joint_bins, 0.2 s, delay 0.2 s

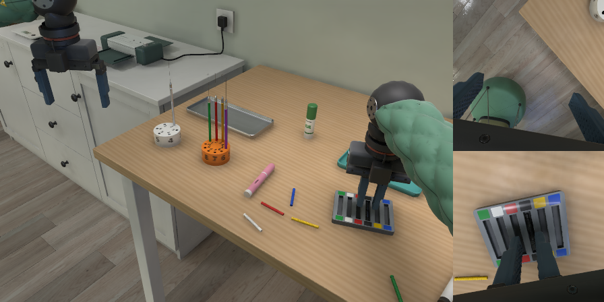R joints -47 92 50 99 91 -93 20, 624 -739 838, 0 0 -100, -18 -98 -1, 18. L joints 102 16 -84 96 -78 98 -98, 705 -137 990, 0 0 -100, 0 -100 0, 110. Torso joints 461. Camera 40 -518 1338, 82 9 -56, 10 -99 0

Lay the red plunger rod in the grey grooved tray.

131 132 125 143 132 130 95 41 128 128 128 128 128 128 128 255 128
